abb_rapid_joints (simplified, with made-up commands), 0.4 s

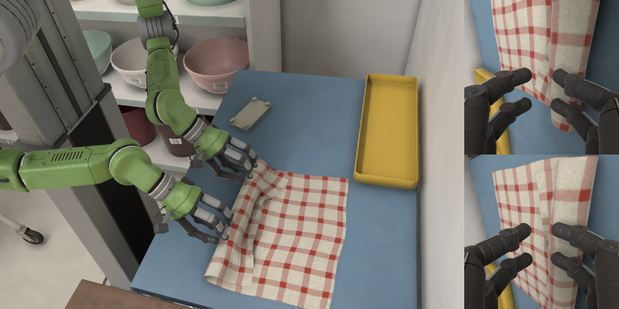R joints -23 -47 11 125 -7 -55 -134, 358 -156 78, 71 0 -71, -71 -1 -71, 20, tips 18 -18 147, 18 18 147, -18 18 147, -18 -19 147. L joints -61 -48 43 95 -18 -83 92, 357 24 77, 71 1 -70, -70 0 -71, 21, tips 18 18 147, 18 -18 147, -18 -19 147, -18 19 147. Torso joints 786. Base. Camera 625 -586 818, -31 63 -71, 94 33 -11
T_ROB_R: MoveAbsJ [-22.5,-47.4,10.8,124.6,-7.0,-55.2,-134.4], v10, fine, tool0;
T_ROB_R: g_MoveTo 20.4;
T_ROB_R: Set_thumb [18.4,-18.1,146.8];
T_ROB_R: Set_index [18.4,18.4,146.5];
T_ROB_R: Set_middle [-18.4,17.9,146.6];
T_ROB_R: Set_ring [-18.4,-18.6,146.5];
T_ROB_L: MoveAbsJ [-60.5,-48.4,43.5,94.9,-17.8,-82.7,92.3], v10, fine, tool0;
T_ROB_L: g_MoveTo 20.7;
T_ROB_L: Set_thumb [18.2,18.4,146.7];
T_ROB_L: Set_index [18.4,-18.3,146.8];
T_ROB_L: Set_middle [-18.4,-18.7,146.5];
T_ROB_L: Set_ring [-18.4,18.7,146.6];
Set_torso [786.2];
Set_base [0.0,0.0,0.0];

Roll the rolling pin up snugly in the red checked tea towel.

T_ROB_R: MoveAbsJ [-18.5,-41.9,11.2,119.2,-4.3,-54.6,-139.0], v80, fine, tool0;
T_ROB_R: g_MoveTo 20.9;
T_ROB_R: Set_thumb [18.4,-18.2,146.1];
T_ROB_R: Set_index [18.4,18.4,146.6];
T_ROB_R: Set_middle [-18.4,18.5,146.7];
T_ROB_L: MoveAbsJ [-52.5,-44.4,41.9,91.1,-17.7,-74.1,82.5], v80, fine, tool0;
T_ROB_L: Set_thumb [18.2,18.2,146.7];
T_ROB_L: Set_index [18.4,-18.0,146.6];
T_ROB_L: Set_middle [-18.4,-18.5,146.6];
T_ROB_L: Set_ring [-18.4,18.6,146.6];
Set_base [0.1,0.0,0.0];
